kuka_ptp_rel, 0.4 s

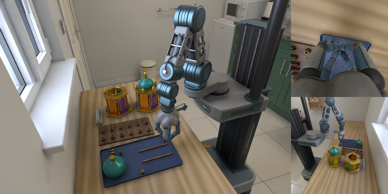R joints -18 -13 12 147 0 21 -25, 414 168 70, 1 0 -100, 56 83 0, 10, tips 0 -14 157, 15 0 157, 0 15 157, -14 0 157. Torso joints 583. Base. Camera 665 800 730, -20 -82 -54, -96 28 -7

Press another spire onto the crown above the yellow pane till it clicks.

PTP_REL {A1 9.96, A2 4.10, A3 -5.29, A4 -2.79, A5 -0.30, A6 8.18, A7 -3.75}
GRIP(0.0)
